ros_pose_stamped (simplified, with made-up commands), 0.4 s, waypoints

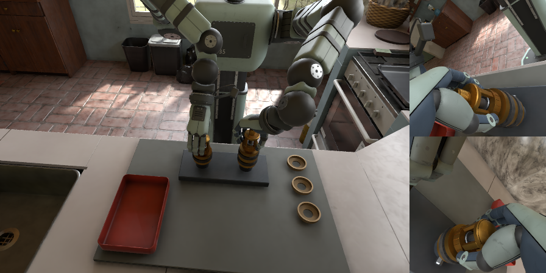R 503 -71 109, 1 0 -100, 99 -11 1, 37, tips 13 15 104, 18 65 106, 3 63 105, -10 62 103. L 505 63 136, 0 -1 -100, 72 70 -1, 37, tips 13 -16 104, 18 -66 106, 3 -66 106, -10 -62 102. Base. Camera 994 -28 610, -73 -5 -69, -8 100 1
right_pose: {position: {x: 0.5026, y: -0.0705, z: 0.1089}, orientation: {x: 0.744, y: 0.668, z: 0.001, w: 0.003}}
right_gripper: {position: 0.0372}
right_thumb: {thumb_x: 0.0126, thumb_y: 0.0145, thumb_z: 0.1044}
right_index: {index_x: 0.0177, index_y: 0.0654, index_z: 0.1056}
right_middle: {middle_x: 0.0035, middle_y: 0.0632, middle_z: 0.1053}
right_ring: {ring_x: -0.0103, ring_y: 0.0617, ring_z: 0.1026}
left_pose: {position: {x: 0.5047, y: 0.0632, z: 0.1361}, orientation: {x: 0.390, y: 0.921, z: -0.004, w: 0.001}}
left_gripper: {position: 0.0372}
left_thumb: {thumb_x: 0.0126, thumb_y: -0.0162, thumb_z: 0.1045}
left_index: {index_x: 0.0178, index_y: -0.0664, index_z: 0.1055}
left_middle: {middle_x: 0.0032, middle_y: -0.0655, middle_z: 0.1058}
left_ring: {ring_x: -0.0105, ring_y: -0.0620, ring_z: 0.1025}
base: {forward: 0.0000, left: 0.0000, turn_left: 0.000}

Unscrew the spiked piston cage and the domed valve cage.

right_pose: {position: {x: 0.5020, y: -0.0702, z: 0.1093}, orientation: {x: 0.632, y: 0.775, z: -0.001, w: 0.001}}
right_gripper: {position: 0.0194}
right_thumb: {thumb_x: 0.0137, thumb_y: 0.0271, thumb_z: 0.1024}
right_index: {index_x: 0.0178, index_y: 0.0564, index_z: 0.1042}
right_middle: {middle_x: 0.0035, middle_y: 0.0592, middle_z: 0.1046}
right_ring: {ring_x: -0.0103, ring_y: 0.0587, ring_z: 0.1025}
left_pose: {position: {x: 0.5037, y: 0.0641, z: 0.1358}, orientation: {x: 0.237, y: 0.971, z: -0.001, w: -0.002}}
left_gripper: {position: 0.0200}
left_thumb: {thumb_x: 0.0132, thumb_y: -0.0290, thumb_z: 0.1014}
left_index: {index_x: 0.0178, index_y: -0.0584, index_z: 0.1041}
left_middle: {middle_x: 0.0030, middle_y: -0.0613, middle_z: 0.1043}
left_ring: {ring_x: -0.0105, ring_y: -0.0606, ring_z: 0.1025}
base: {forward: 0.0003, left: 0.0000, turn_left: 0.000}
